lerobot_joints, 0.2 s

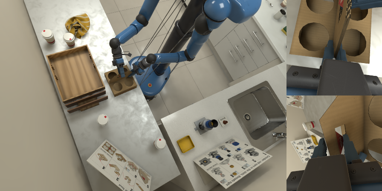R joints -24 19 84 46 -73 27, 534 156 1024, 11 81 -58, -3 -58 -82, 40. L joints -14 -19 119 -9 -57 14, 459 152 950, 68 -3 -73, -4 -100 0, 8. Torso joints 789. Base. Camera 818 559 2145, -30 -17 -94, -86 46 19
{"right_j1.pos": -24.1, "right_j2.pos": 18.6, "right_j3.pos": 83.8, "right_j4.pos": 46.4, "right_j5.pos": -72.5, "right_j6.pos": 27.2, "right_grip.pos": 43, "left_j1.pos": -14.1, "left_j2.pos": -19.4, "left_j3.pos": 118.8, "left_j4.pos": -9.4, "left_j5.pos": -57.3, "left_j6.pos": 13.9, "left_grip.pos": 8, "t1.pos": 788.8, "forward.pos": 0.0, "left.pos": 0.0, "turn_left.pos": 0.0}

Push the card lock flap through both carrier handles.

{"right_j1.pos": -24.2, "right_j2.pos": 18.7, "right_j3.pos": 83.3, "right_j4.pos": 46.8, "right_j5.pos": -71.9, "right_j6.pos": 26.9, "right_grip.pos": 0, "left_j1.pos": -14.2, "left_j2.pos": -19.4, "left_j3.pos": 118.8, "left_j4.pos": -9.2, "left_j5.pos": -57.3, "left_j6.pos": 13.4, "left_grip.pos": 5, "t1.pos": 788.6, "forward.pos": -0.1, "left.pos": -0.1, "turn_left.pos": 0.0}
